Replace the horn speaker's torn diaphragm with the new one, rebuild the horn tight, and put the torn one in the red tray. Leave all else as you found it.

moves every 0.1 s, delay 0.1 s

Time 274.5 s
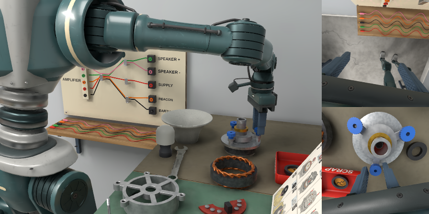C519 R572604494500600500482500598033e541527430 L386562602500600501586500449110e425539546

R500500500500487500500
R500500500500532500500
R500500500500558500500
R500500500500563500500e501497502
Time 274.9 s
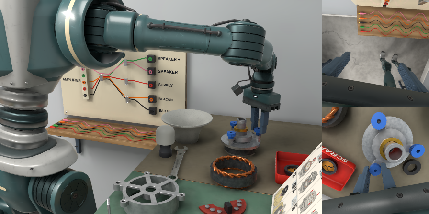C519 R572604494500600500460500592025e541527429 L386562602500600501586500449110e425539546

R500500500500564500493
R500500500500563500504
R500500500500564500500
R500500500500563500500
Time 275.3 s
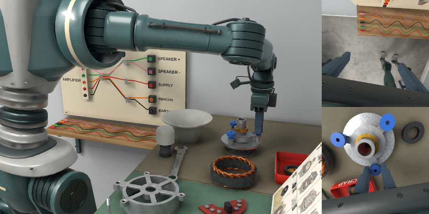C519 R572604494500600500547500588025e541527430 L386562602500600501586500449110e425539546

R500500500500562500500
R500500500500562500500
R499500500500564500500
R499500500500563500500e500498500
